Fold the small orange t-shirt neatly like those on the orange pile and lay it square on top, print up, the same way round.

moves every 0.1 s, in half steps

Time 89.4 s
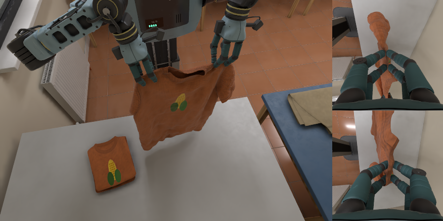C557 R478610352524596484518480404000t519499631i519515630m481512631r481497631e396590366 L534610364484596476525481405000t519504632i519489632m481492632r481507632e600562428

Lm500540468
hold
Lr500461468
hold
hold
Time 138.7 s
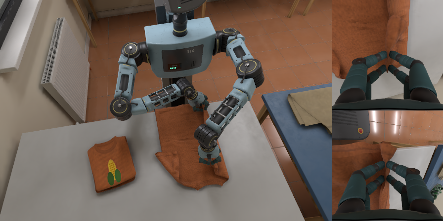C557 R536728401550587507585450515000t519489629i519504629m481503631r481487629e437680371 L533719323518598492598482497000t519509628i519493627m481492630r481508629e571649385

R490508501502502484500 L462536497499520494500
R490508501502502484500 L468538498499520496500
R492508501502500484500 L478538499499518496500
R494508501502500486500 L486536500499516496500
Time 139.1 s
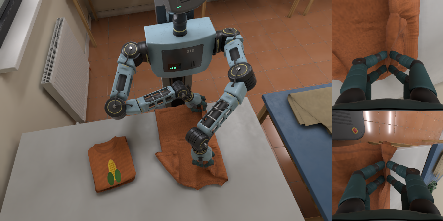C557 R534729400557582508580442514000t519489629i519504630m481503631r481487629e430683373 L528725322520597490597479487000t519509628i519493627m481492630r481508629e565652384

R498506502502500488500 L492528499499512496500
R500504502 L496522501498510498500
R500502502501500494500 L500512502498506498500
hold
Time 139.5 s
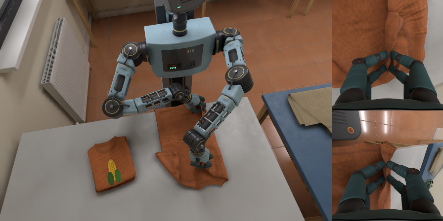C557 R534730400561578509577438513000t519489629i519504630m481503631r481487629e427684375 L526729321521597488595477481000t519509628i519493627m481492630r481508629e563655384

hold
hold
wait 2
R502500502
R504500503
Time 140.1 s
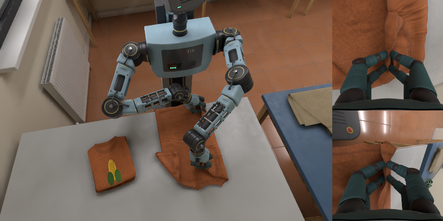C557 R534730400562578509577437513000t519489629i519504630m481503631r481487629e426684375 L527730322522597488595476481000t519509628i519493627m481492630r481508629e563655384

hold
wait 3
Rt500521489i500470477m500468474r500532480 L500498502t500482491i500526483m500532478r500469479
R502498502t500510495i500485490m500485488r500519491 Lt500493497i500512494m500516491r500484491
R502496502t500497501i500506500m500507499r500501500 L498500502t500507502i500493502m500495500r500505500
